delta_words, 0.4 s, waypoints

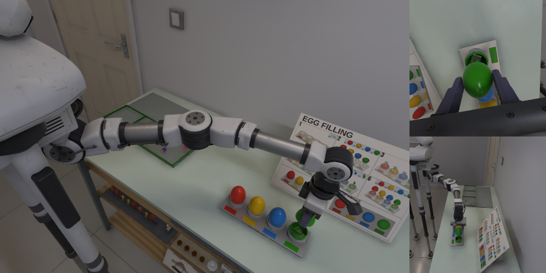R 332 633 394, 0 100 0, -57 0 -82, 50. Base. Camera 761, 3 65 76, 100 -5 0

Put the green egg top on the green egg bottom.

R right 3 down 41 away 1 close 2 B500500500
